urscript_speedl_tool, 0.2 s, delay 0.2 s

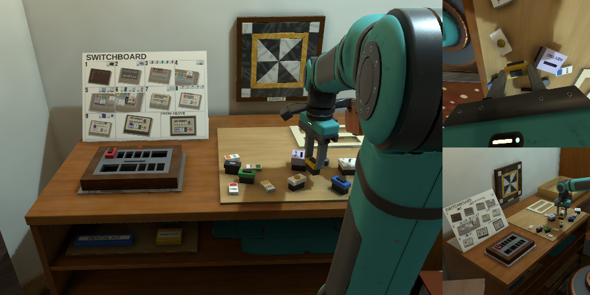R 237 464 833, 0 100 0, -31 0 95, 44. Camera 1318, 0 46 89, 100 1 0

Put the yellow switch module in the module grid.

speedl(in_tool([0.211, 0.113, -0.032, 0.01, 0.03, 0.10]), a=5)
rq_move(176)
